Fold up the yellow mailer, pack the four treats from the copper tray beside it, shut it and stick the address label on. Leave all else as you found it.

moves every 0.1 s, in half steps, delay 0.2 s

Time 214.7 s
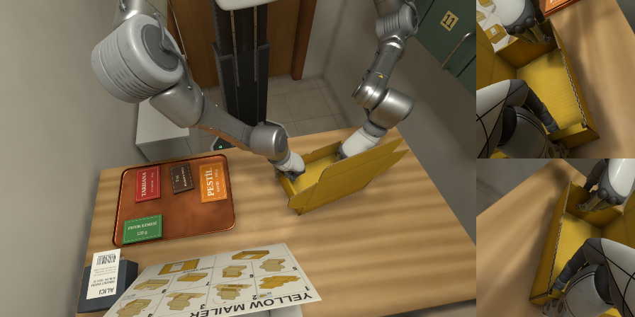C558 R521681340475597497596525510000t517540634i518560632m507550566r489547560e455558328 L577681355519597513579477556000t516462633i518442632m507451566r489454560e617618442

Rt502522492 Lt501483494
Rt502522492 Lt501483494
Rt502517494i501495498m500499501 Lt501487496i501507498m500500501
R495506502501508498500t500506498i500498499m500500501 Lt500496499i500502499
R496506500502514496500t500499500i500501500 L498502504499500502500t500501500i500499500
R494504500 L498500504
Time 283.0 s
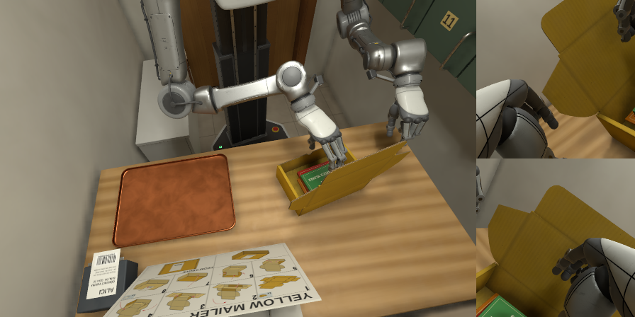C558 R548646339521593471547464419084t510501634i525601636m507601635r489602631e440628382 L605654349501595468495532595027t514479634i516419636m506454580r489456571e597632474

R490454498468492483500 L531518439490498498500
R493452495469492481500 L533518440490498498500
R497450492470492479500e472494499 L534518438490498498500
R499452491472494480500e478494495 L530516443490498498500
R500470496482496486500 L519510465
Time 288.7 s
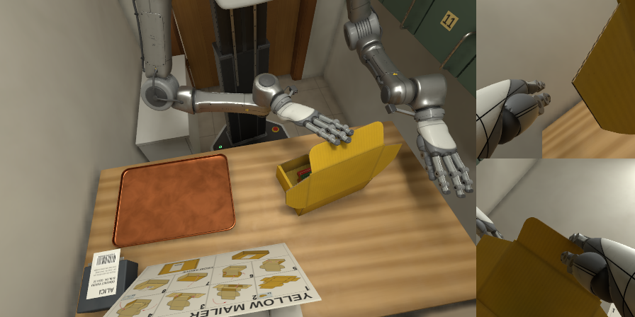C558 R544647344543568441540427445040t530605601i529656603m505665611r481658603e425631394 L616660328503591458494542591038t530395601i528348609m505334610r481344605e599631456

R497558501i499494506m500503497r500494505
R500554494i499495504m501503497
R503550486i500499500m501504496r500497503
R505542483i500502498r500497503
R504532484i501506494m500501498r500497503
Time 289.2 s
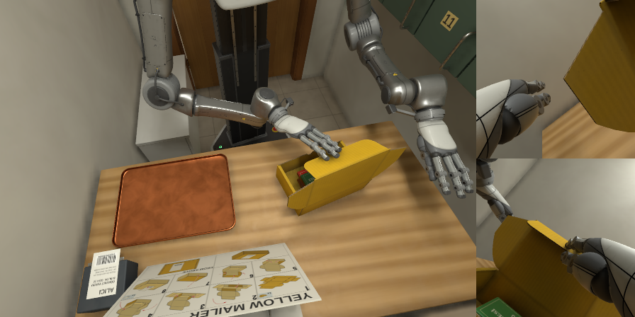C558 R544662345542570442541428444035t530605601i528647613m504664612r481653608e427632395 L616660327503591459494542591038t530395601i528348609m505334610r481344605e599631456

R502518490i501506494
R499504497r500498503
R492494514
R486484535i500501499m500500501r501498502e481500514
R472474553506502502500e468502530
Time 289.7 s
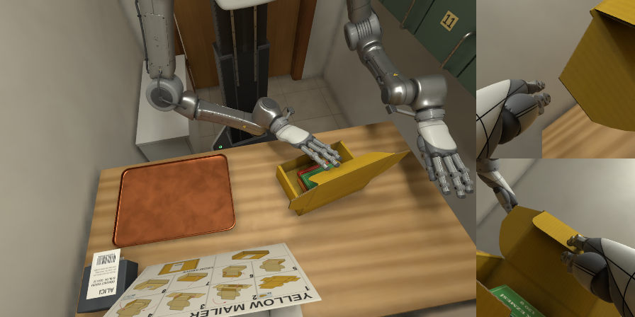C558 R545667342542570442541429443039t530605601i529654605m505666609r481655607e428632395 L616661327503591459494541591038t530395601i528348609m505334610r481344605e599631456

R454468565510506506500e460504550
R434468544513508510500r500501500e446498547
R416472500513506510500r499503497e431480515
R406480461512504507500r499503496e420464484
R402484444512502507500e417454470
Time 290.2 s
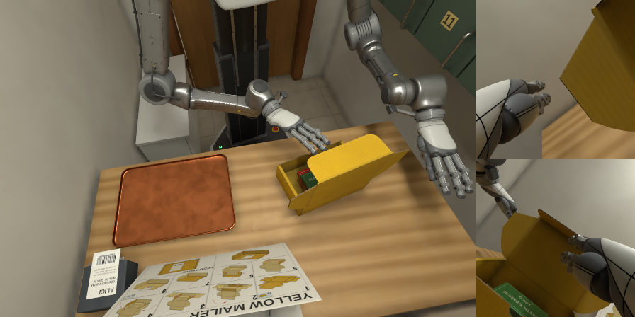C558 R534661354536576446542435437039t530605601i529655605m505666610r482654608e415631403 L616660328503591458494542591038t530395601i528348609m505334610r481344605e599631457

R403484441511500509500e419448465
R406482440511500509500e423442462
R417486433510500508500e434440456
R429492419510500506500e450440447
R450498406510498506500e472446437
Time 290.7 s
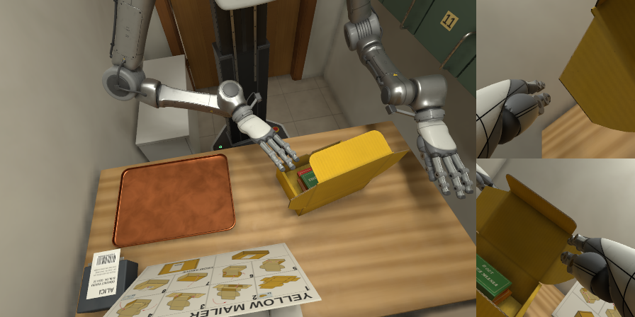C558 R508657339530584456546446429039t530605601i529655605m505666610r481656605e394616394 L616661327503591459494541591038t530395601i528348609m505334610r481344605e599631456

R474504396510498508500e497456429
R495508392508498508500e518466425
R510508392507496505500e530472426
R524508395503494503500e542480429
R538506401501494503500e556488432
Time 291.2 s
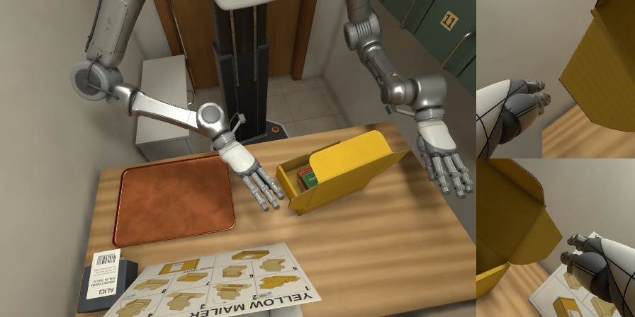C558 R500658313525590464551456426039t530605601i529655605m505666610r481656605e394605376 L616660327503591459494541591038t530395601i528348609m505334610r481344605e599631456

R550504406500492500500e568492435
R559502410500492500500
R550500432500494500500
R528498468
hold
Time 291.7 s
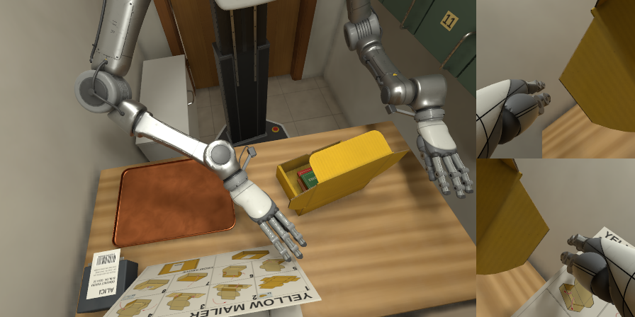C558 R511660287526591468557458429039t530605601i529655605m505666610r481656605e410602360 L616661327503591459494541591038t530395601i528348609m505334610r481344605e599631457

hold
R498498504
hold
R506500502 L496500498
R528500516 L473500491
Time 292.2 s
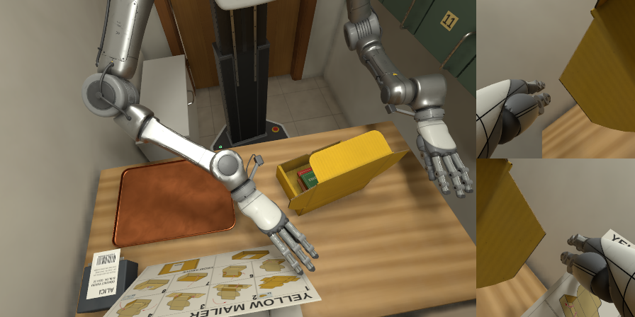C558 R513660285527591467557458429039t530605601i529655605m505666610r481656605e411603360 L616660327503591459494542591038t530395601i528348609m505334610r481344605e599631457

R547502528 L450500484
R542500528 L453500487
R524498521 L469500496
R511498520500502500500 L478500506500496500500t500501501
R507498525500506500500 L479498513498494499500
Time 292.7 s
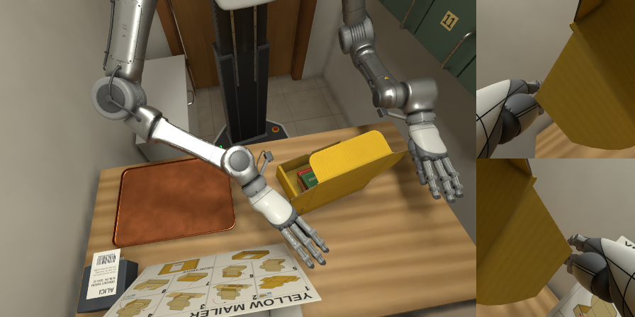C558 R521661289527591467557458429039t530605601i529655605m505666610r481656605e416605360 L608661325503591459494541591038t530395601i528348609m505334610r481344605e592633454

R504498532499510502500 L475498520499490497500
R506498539498512504500e505512509 L473498524502488496500t500500499
R508498544496514505500e509514510 L468498526502484494500t500499499e437518511
R506498544497518507500e512518513 L472500527503482493500t500499499e439516512
R504500543497518507500e515522517 L471502529503482493500t500499499e446512517
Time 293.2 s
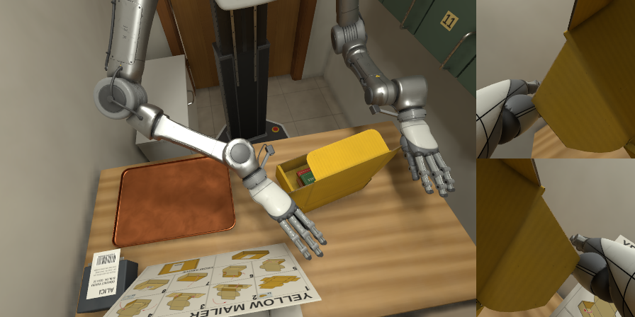C558 R521661295528590467552457426040t530604601i529655605m505666610r481656605e414608364 L604660329502591457489542590039t530396601i528348609m505334610r481344605e584636459

R507500542498518506500 L470502526502482494500t500499499e448510515
R513500542498518504500 L463500522502482496500e446508510
R519500543498518504500 L458500517501482498500e444508505
R529500540498518504500 L453498509501482498500e442506498
R534500533499518502500 L454498503501482498500t500501501e447504491
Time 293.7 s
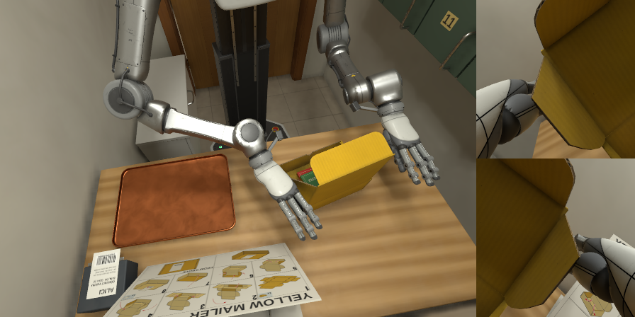C558 R522661306521590463542457420040t530605601i529655605m505666610r481656605e418615369 L596661336510591460476542588038t531395601i528348609m505334610r481344605e572638464

R531498524499514502500 L462498497501486498500e466502488
R524498516 L474498496e483500489
R514498508 L486498497499498497500e494500493
R508498506499500502500t500500499 Li501496495
Lt500499499i501496494
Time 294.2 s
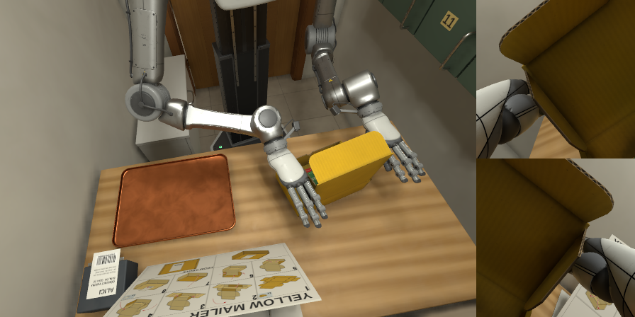C558 R528661311516591461533458415040t530604601i529655605m505666610r481656605e426620372 L588661336514591461466541585039t530396602i528348609m505334610r481344605e564639463

Li502496494
R506498507 L491500501i502496494
R501500520t500498502 L487502512502502496500i502496494e511500509
R494504534t499498503 L480504527i501497494e522500524
R491510548 L475508540i501497494e525498538
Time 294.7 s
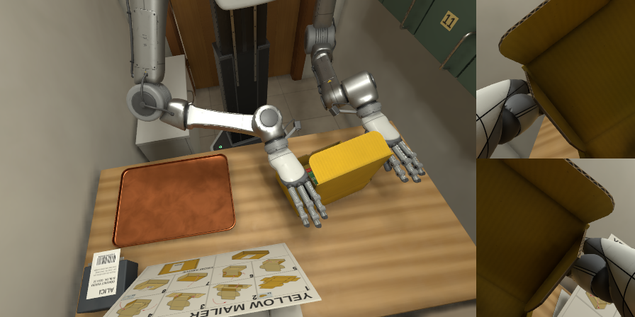C558 R528661311517591461532458415039t531605600i529655605m505666610r481656605e425620373 L588661336514591460465542584040t530396602i529347607m505334610r481344605e565639464

R488518556 L474514548i501497494e527496546
R486526555498492504500 L474524548502508496500i501497493e536494549
R486534550500486504500t500501499i500501499 L477532547502514496500i501496492e536492549
R488540545500482504500 L479540541503520497500t500501500
R490544539498480504500 L481544535503520497500i500499499
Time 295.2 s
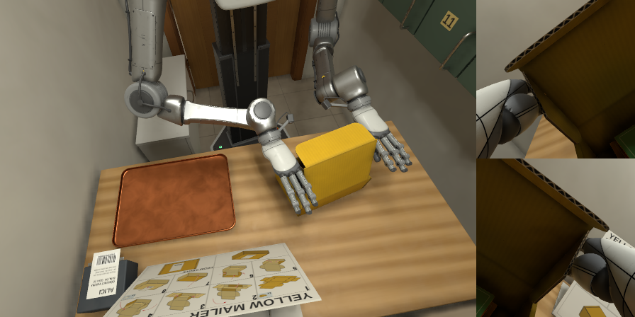C558 R524665322518590461533457416039t531605600i529655605m505666610r481656605e419622379 L584665347513591460467542584040t531395600i529344603m505334610r481344605e572638477

R494546534498484506500i500499500 L483548530502516496500i499502503
R497548529500488506500t500498502i500499501 L485548522502512496500t500502502i499502504
R502544522t499498503e503506508 L485546515t499503504i499502504
R506540518e509506504 L487542510t499503505i500502504
R508528512t499497504 L490530504t499503505i500502502
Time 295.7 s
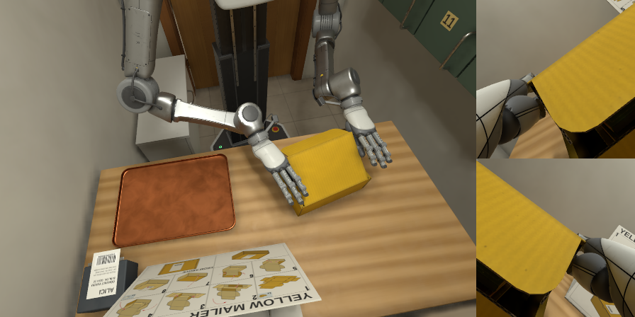C558 R520676330522590463542457420037t531607597i529655604m505666610r481656605e414623384 L581675355509590458477543587038t531393597i529344602m505334610r481344605e573636485

R500514506 L498514504t499503504i500501501
R476500495 L521500511t499502503
R457488489t499497504 L541488521t499503504
R448458496505498504500e445462482 L544458535506502500500
R445426512510494506500t500501499e432446470 L535424547513504501500t500499499
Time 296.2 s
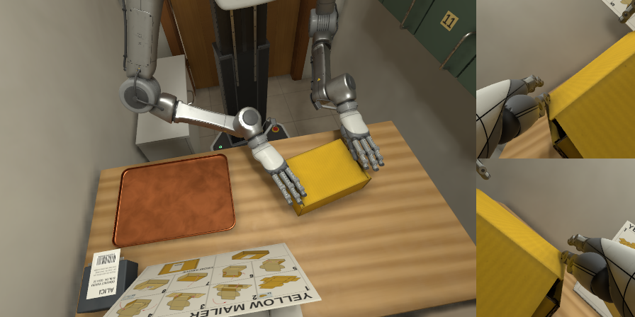C558 R517680331521591463544458421040t530604602i529655605m505666610r481656605e411622385 L582680357509591459479542588041t530396602i529345604m505334610r481344605e574636487

R448408522514492508500e431436463 L524406551516508502500
R453402526515492511500e438430457 L516402550520510504500
R463400528519490512500e453424446 L507400546524510505500t500499499
R473406530522488515500e467424443 L498406540526512506500
R485440522515490511500e484448461 L496440526518510503500
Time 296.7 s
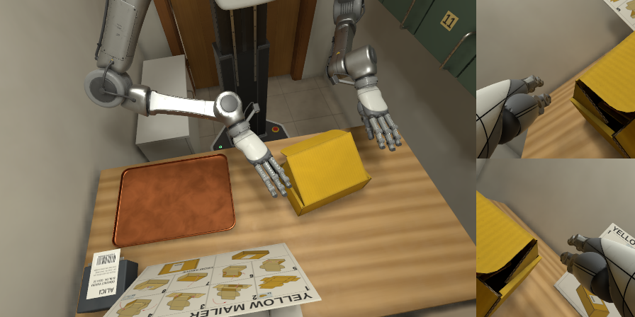C558 R504660335517595474551469420040t530604602i529655605m505666610r481656605e395605375 L590660369506595470483530594040t530396602i529345604m505334610r481344605e604624493

R494474510507496505500 L497474512
hold
hold
hold
L499500502
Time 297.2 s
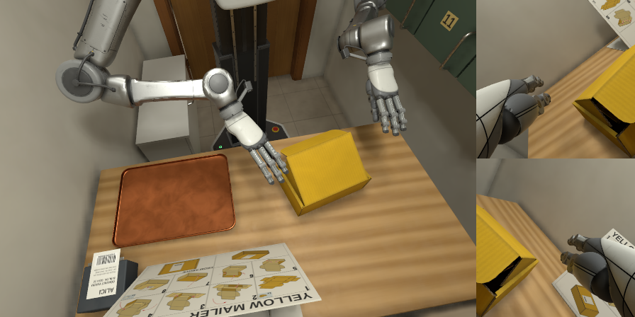C558 R501650339512598483557479420040t530605601i529655605m505666610r481656605e392599371 L589649374503598480487521597040t530395601i529345604m505334610r481344605e612620491

L501500503
L500502504
hold
hold
L499498502
R499498502
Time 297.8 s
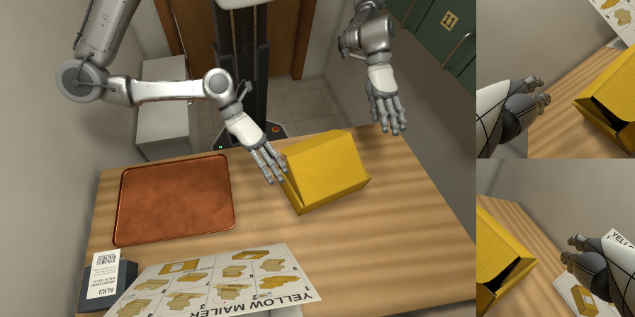C558 R501650339512598483556479420040t530605601i529655605m505666610r481656605e393599370 L589650374503598480487520597040t530395601i529345604m505334610r481344605e612620492

Rt499498503i500498502
Rt495478520i499489512m500493507r501498503
Rt487442534i498478520m501479516r503489511
Rt482407530i497469523m502462521r506475519
Rt484408513i497471518m502461517r506470520
Ri498480510m501473509r505470515
Rt496471495i499489505m500484503r502482507
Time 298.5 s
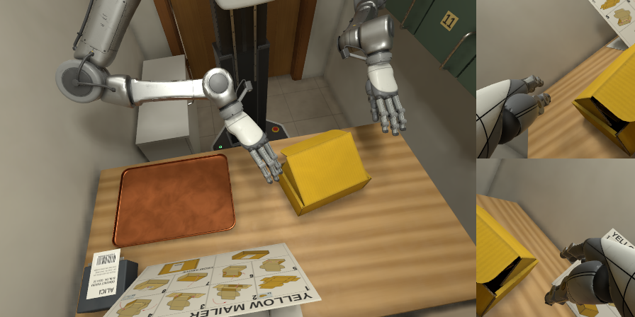C558 R501650339512598483556479420091t513519638i526624630m506629632r486633624e393599370 L589650374503598480487520597040t530395601i529345604m505334610r481344605e612620492

Rr501489503
hold
R501498503e502518516
Re504548549
Re509570577
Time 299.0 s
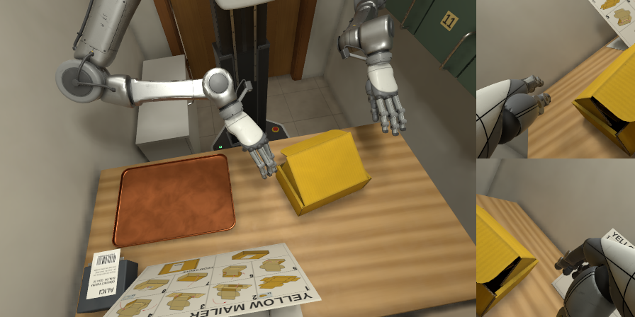C558 R501650339512598483557479420104t509490633i525613635m506613635r489613631e393600372 L589650374503598480487520597040t530395601i529345604m505334610r481344605e612620492

Re518578592
Re528578596
Re540576598
Re550574600
Re562570601
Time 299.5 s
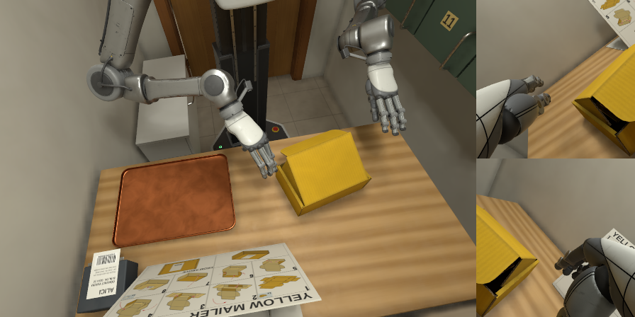C558 R501650339512598484557480420104t509490633i525612635m506613635r489613631e398618394 L589650374503598480487520597040t530395601i529345604m505334610r481344605e612620492

Re574564600
Re585556598
Re595548595
Re585534576
R500498500
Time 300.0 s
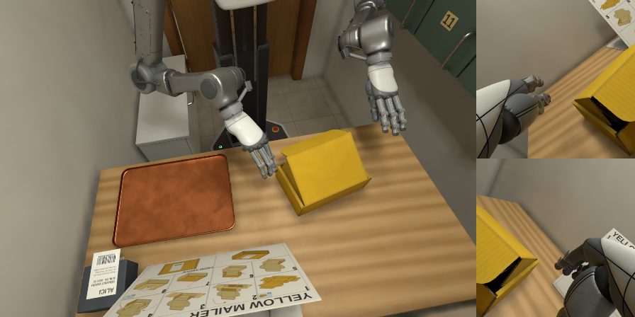C558 R501650339513598484557480420104t509490633i525612635m506613635r489613631e417634419 L589650374503598480487520597040t530395601i529345604m505334610r481344605e612620491

hold
hold
hold
R528478516496506498500t500503501i500498501m500499500r500499500 L499516502503504503500
R561458530494512498500t501507501i500495501m500495500r500495500e565514510 L500534500507508509500
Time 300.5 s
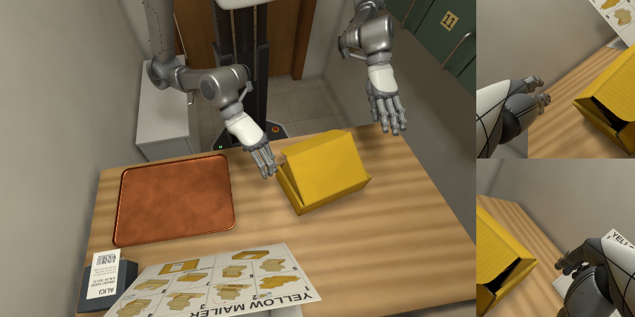C558 R501650339512598483557480420104t509490633i525612635m506613635r489613631e423636424 L589650374503598480487520597040t530395601i529345604m505334610r481344605e612620491

R581448535493516495500m500495500r500495500e559510483 L503544499508510512500
R581450533493514495500i500498500m500495500r500495500e539504453 L503544499508510512500
R580462533493514495500t500502500m500495500r500495500e533502436 L498544499507510509500
R582472532493512495500i501504498e539498427 L494544498507510509500
R586484529494512498500t500501500i501506498m500497500e545492421 L492546499507508509500
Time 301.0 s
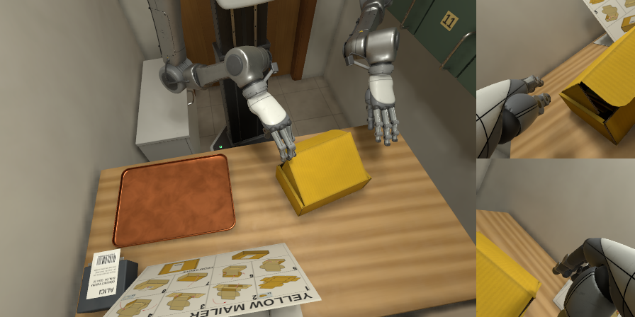C558 R521639346513596476545473415091t510497634i524603638m506607635r489606631e435638418 L589661374493599487494513599040t530395601i529345604m505334610r481344605e617617490

R590492528494510498500t500508501i500504499e551488419 L491546496505506509500
R588504528493510495500t500499500i500508498e557490441 L489544495502504505500
R582516527493508495500t500499499i500504498e560496479 L484544496501504503500
R556544521492506494500e531502508 L480542496
R529570514492502494500i500499499e495504517 L480540496
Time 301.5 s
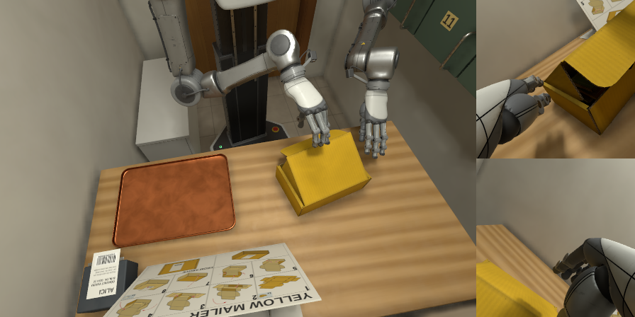C558 R544638353512594468535466413090t510499634i525608636m506604635r489604631e450636403 L587674373486599492499508600040t530395601i529345604m505334610r481344605e617618487

R508570501493500497500i500496500 L482538497
R502554490498498499500 L488532497
R506538474512498503500 L496526500
R512528460523500507500 L497524501i501502503
R517522453527500509500 L497518501i501503504
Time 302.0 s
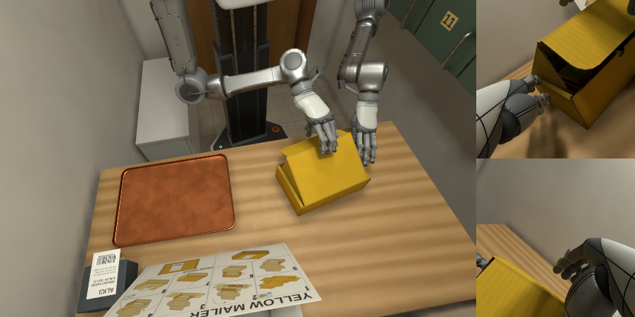C558 R549653352513593467534464413089t510498633i525603636m506604635r489604631e450636404 L584682372486599490499510600042t530395601i528341598m505334610r481344605e612622486

R516520455526500511500t500501501 Li502505507
R515520459526500511500e537484457 Li502505507
R513522464525500508500e529480445 L497502501i502508510
R505526478517500505500t501505501e511482448 Li502509511
R499528493511500505500t501506501e501490472 Li502510512
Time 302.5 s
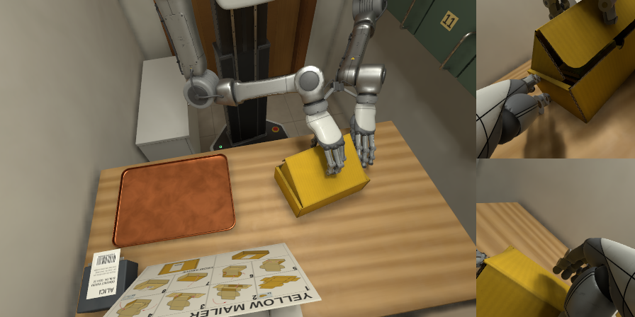C558 R553660341504599490536489407093t509494633i525603636m506604635r489604631e459633394 L584684372486598490499510599043t530396601i529340598m505334610r481344605e610623486

R497526503t501507501e499498493 Li502510512
R498520506t501507501 Li501511512
R496514505t500506501i500499500m500498500r500497500 Li502512513
Rt500508502i500495501m500495501r500495500 Li502513514
Rt500507501m500494501 Li502512513
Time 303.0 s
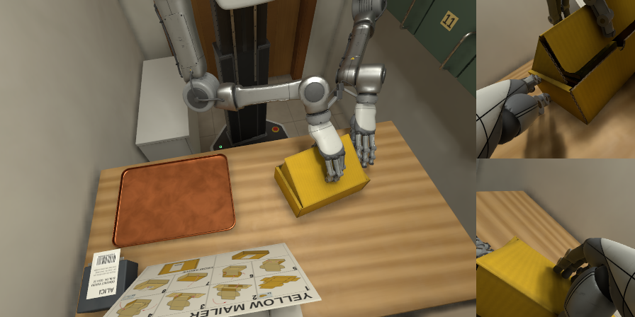C558 R553665341502600494536493407093t510497634i525605635m506606635r489603631e459632391 L584684372486598489499511599042t530396601i528341600m505334610r481344605e610623486

Rt500507501 Li502513514
R495510502t500508501
R485512509t500507501 Li502514515
R475514520506498502500t500507501 Li502515515
R472514532504498502500t499506501 Li501516516
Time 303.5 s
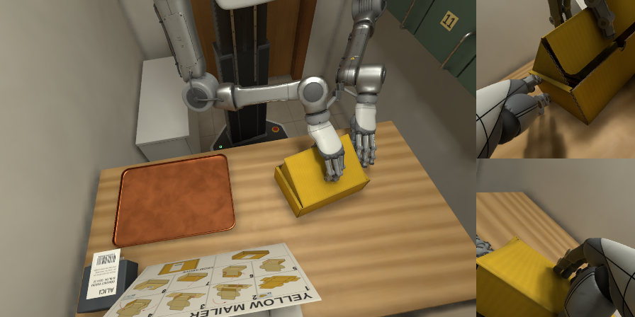C558 R553665342503600493537492407091t510498634i525605635m507607635r489600631e458632392 L584684371486598488499512599042t530396601i529342600m505334610r481344605e610623486

R474514543502500501500t500507501i500494501m499493501r500498500 Li499516516
R476512548500500500500t500507501i500494501 Li499516516
R479510545500500500500t499505500i500495500m500494500r500498500 Li499517516
R484514534t499505500i500496500r500499500 Li499517516
R488516523t499505500i500496500m500494500 Li499517517
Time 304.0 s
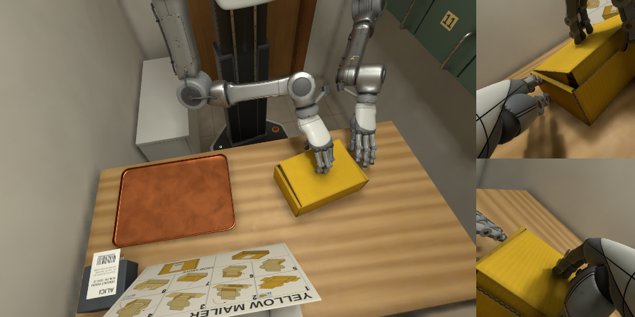C558 R547667351504600491537491408081t511506635i525601636m506605635r489598631e451635399 L584683371485598488499512599041t530396601i530343602m505334610r481344605e610623487

Rt499506499i500495500m500493500r500498500 Li499518517
R496504505t499507499i499494500m500493500r500497500
Rt499508499i499493500m500492500
R497498501500500500500t500511499i500490500m500490500r500497500 L497498501500500500500i498518516
Rt500512498i500488499m500489500r500497500 Li498518517
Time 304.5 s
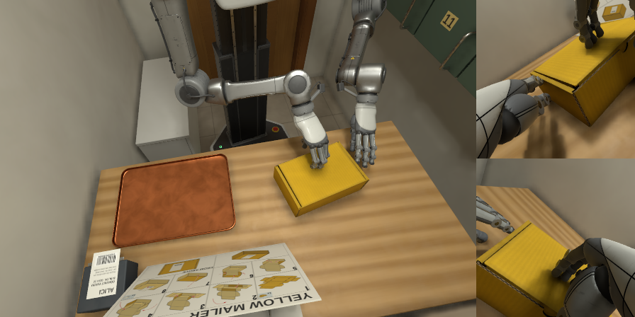C558 R546669354503600492537491408065t513515635i524595636m506598635r489595631e450636401 L584683371485598487499513599041t530396601i530344603m505334610r481344605e610623487

R497500501t500513497i500486498m500489499r500497500
Rt500514497i499486498m500489499r500497500 Li500496497
Rt500513497i499487499m500489499r500497500 L500498500i501486487
Rt500511497i500489499m500490499r500497500 Li501486486
Rt500510497i500489498m500491499r500497500 Li500492492
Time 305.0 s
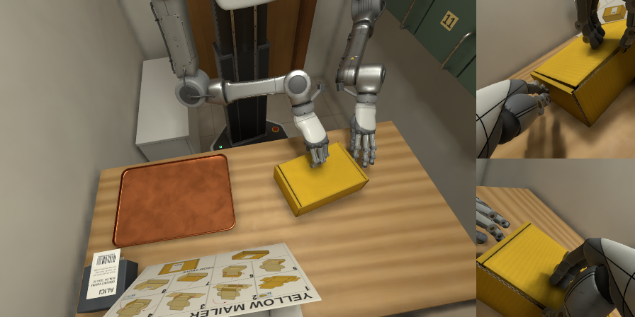C558 R546669353504600492537491408028t516535631i524578634m506581634r489591631e450636401 L584683371485598487499513599035t530396601i528354614m505334610r481344605e610623487

Rt499510497i500490498m500492499r500496500 Li500496496
R495504507t499509498i499491499m500494500 L499502502503500499500
R494508510t498503500i500497500m500498500r500497500 L501506503510500497500
R492514510t498500501i500498501m500499501r500498500 L501506503510502497500
R493518506t496481506i501510503m500505502r500488500
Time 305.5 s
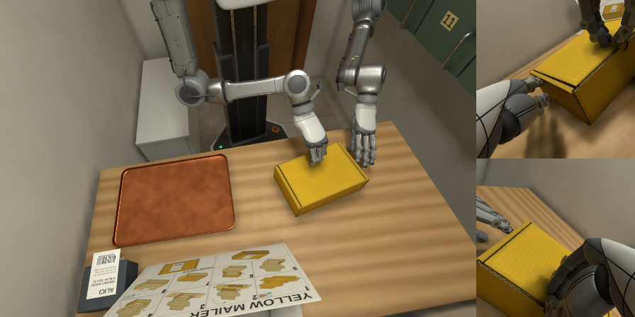C558 R546670354503600492537491408004t518547628i524565633m506570633r489586631e450636402 L584684371486599490499510600040t530396601i529345604m505334610r481344605e611623486

R497518503t496479506i501512503m500505503
R497522501t495475507i502513503m500506503
R497506501t495472507i501508502 L496476498500498500500
R497478501t494469506i501504501 L494440498
R492442499t494468505i500498500m500501500e505496487 L496432498
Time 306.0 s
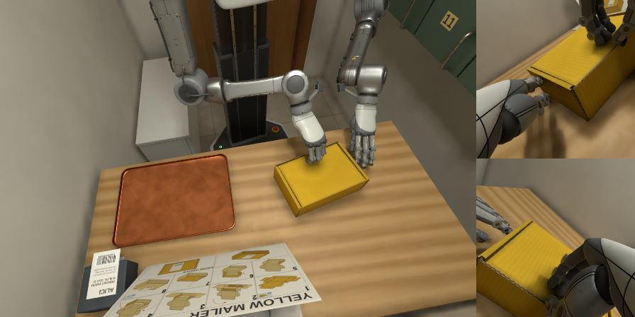C558 R546670355504600492537491408018t518542631i525578636m506575636r489574631e449636403 L584683372487599492499508600040t530396601i529345604m505334610r481344605e612622485

R487404499t499494500i499496499m500499499e509494478 L498454499499498497500
R461408495497502501500t502509499i499495499m500498499 L500476500
R428434486496506500500t502513499 L503484499497498497500
R403462478494508500500 L503484497497498497500
R391482475494508500500e409494506 L502484496499498497500
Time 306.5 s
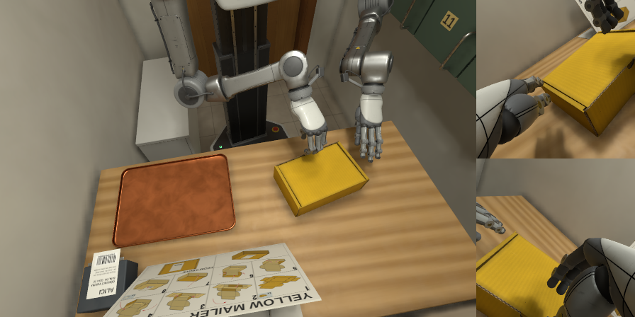C558 R538652353503599491536490407034t514524635i525574636m506574636r489574631e446636400 L585672371488599491498509600040t530396601i529345604m505334610r481344605e615620485

R387492475494508500500t500502500e399488508 L503484497499498497500
R390494474492508499500e400484513 L505484498497498497500
R389494476492508499500e400480517 L504486500497496497500
R391496477494508500500e400476522 L503486499
R391496477494508500500e401470524 L503484499499498497500
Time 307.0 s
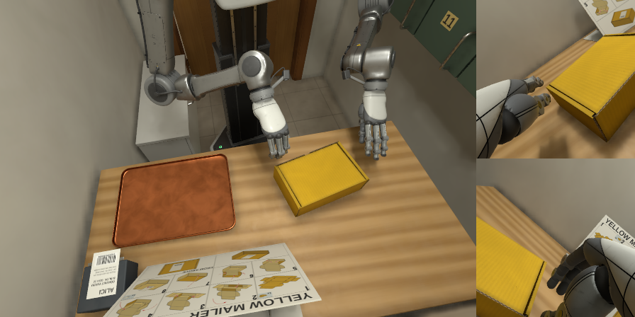C558 R510649346504599484529484406030t515527635i525574636m506574636r489574631e421633404 L586668370491599489495511599040t530396601i529345604m505334610r481344605e614620485

R391496475492508499500e402462527 L505484498498498495500
R391496475492508499500e405458530 L505484498
R390496474494508500500e409452532 L503484499497498497500
R391496477494508500500e413448533 L505484498497496497500
R391496477491510501500e416442535 L505486498
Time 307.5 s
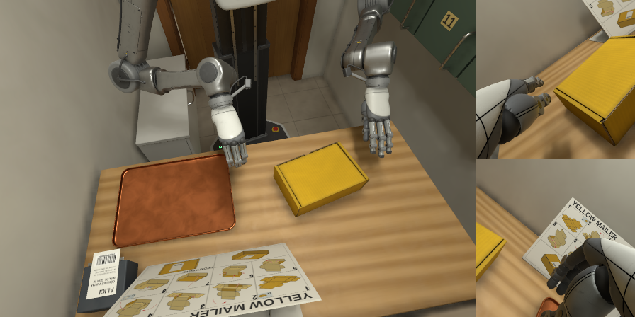C558 R481648339504598478522478405030t515528635i525574636m506574636r489574631e395622411 L588665369494599487494513599040t530396601i529345604m505334610r481344605e614620485

R391496477491510501500 L505486498499498497500
R391496475492508499500 L504486500497498497500
R393496476492508499500 L504486500497498497500
R393496476492508499500e443440539 L504484500497498497500
R393496477494508500500e450440538 L505484498499498497500
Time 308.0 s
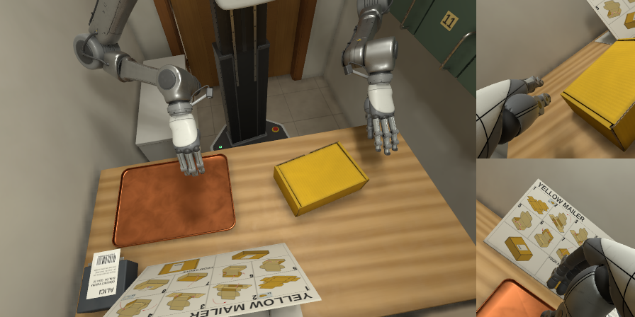C558 R452647332503596472515472405030t515528635i525574636m506574636r489574631e375606422 L589661368497599485492515599040t530396601i529345604m505334610r481344605e614621485

R391496477494508500500e460446540 L505486498499498497500
R393496476492510499500e468454541 L505484498497498497500
R393496476491510501500e475462540 L505484498497496497500
R393496477491508501500e482468538 L507486499
R393496477492508499500e489476537 L507486499499498497500
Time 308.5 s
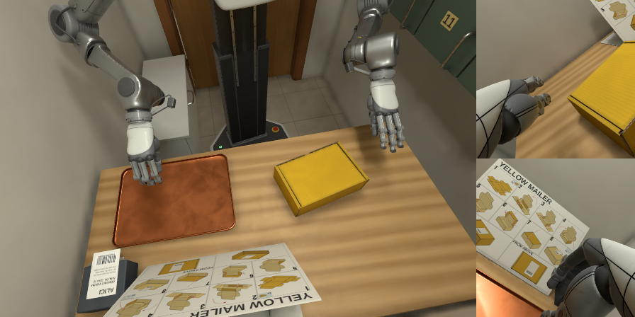C558 R424646325502594466508466406030t515528635i525574636m506574636r489574631e364592431 L591657367499599483490517598040t530396601i529345604m505334610r481344605e614621484

R393496476492510499500e495486533 L507484499497498497500
R393496476491510501500e498492527 L505484498497498497500
R393496477491510501500e501496524 L504486500497498497500
R395494476494508500500e503502519 L504486500
R423494483494506500500e504504512 L504488500498498499500
